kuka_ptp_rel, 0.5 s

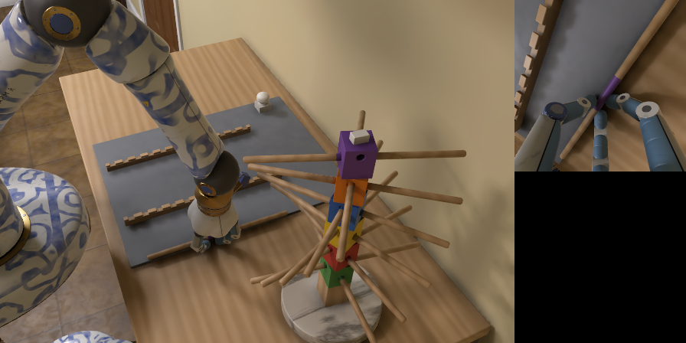R joints 18 41 1 117 30 31 44, 443 -47 19, 0 29 -96, 3 -96 -29, 14, tips 0 -14 148, 14 9 146, -13 8 147. Torso joints 573. Base. Camera 283 -680 807, 28 67 -68, 92 -38 0

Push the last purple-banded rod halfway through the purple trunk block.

GRIP(0.0)
SET_thumb({thumb_x 0.0, thumb_y 4.8, thumb_z -4.0})
SET_index({index_x -1.9, index_y -5.2, index_z -0.1})
SET_middle({middle_x -1.9, middle_y -0.6, middle_z -0.4})
